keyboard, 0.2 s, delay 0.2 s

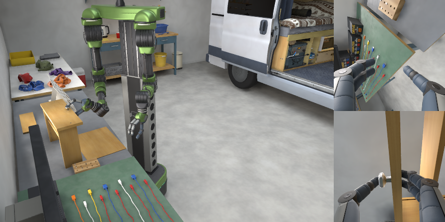R -651 743 1596, -82 0 -57, -1 100 0, 37, tips 0 -27 144, 12 27 146, -12 27 146. L -205 833 1413, -34 71 -62, 39 70 59, 61, tips 0 39 145, 12 -39 146, -12 -39 147. Base. Camera 1045, 0 43 90, 100 1 0

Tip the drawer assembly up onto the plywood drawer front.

R> a9 r4 s6 i1 l2 x15
